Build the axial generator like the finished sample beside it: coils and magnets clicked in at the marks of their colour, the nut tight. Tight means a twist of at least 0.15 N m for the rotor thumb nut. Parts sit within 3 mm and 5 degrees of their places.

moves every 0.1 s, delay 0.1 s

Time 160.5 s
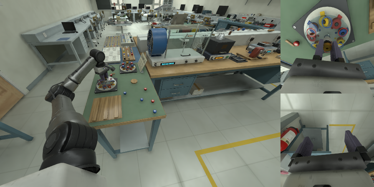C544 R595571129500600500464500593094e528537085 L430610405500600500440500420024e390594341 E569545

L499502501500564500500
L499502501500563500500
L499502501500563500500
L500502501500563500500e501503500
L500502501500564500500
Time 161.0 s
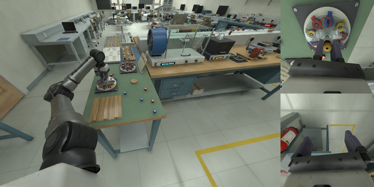C544 R595571129500600500464500593094e528537085 L430610405500600500402500518024e389593340 E569545

L500502501500564500500
L500502501500563500500e500502499
L500502501500563500500
L501502501500563500500
L501502500500563500500
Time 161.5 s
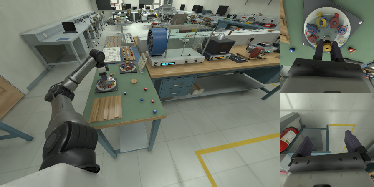C544 R595571129500600500464500593094e528537085 L429610405500600500473500596024e390594340 E569545

L501502500500563500500e502505500
L501502500500564500500
L501502500500564500500
L501502499499564500500e499498500
L501502499499563500500e501503500
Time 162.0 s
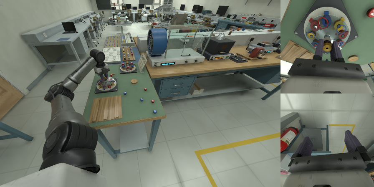C544 R595571129500600500464500593094e528537084 L430610405500600500574500567024e390594340 E569545

L501502499500563500500
L500502499500562500500
L500502499499555500500
L500502499499544500500
L500502499500526500500
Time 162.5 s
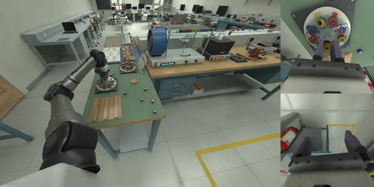C544 R595571129500600500464500593094e528537084 L430610405500600500596500471024e389593340 E569545

L500502499500510500500
hold
hold
L500500499500500500500
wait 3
L500500500500500500500
hold
hold
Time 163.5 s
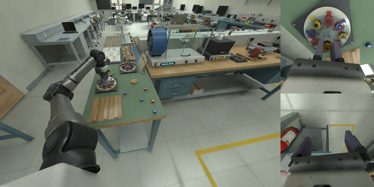C544 R595571129500600500464500593094e528537084 L430610405500600500590500456024e389593340 E569545

hold
L500500499500500500510
L500500499500500500506
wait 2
L500500500
hold
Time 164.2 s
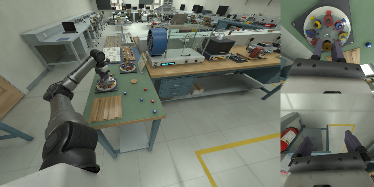C544 R595571129500600500464500593094e528537085 L430610405500600500590500456030e389593340 E569545

L500500501500497500500
L500500500500485500500
L499501499500472500500
L499501499500457500500
L500500500500447500500
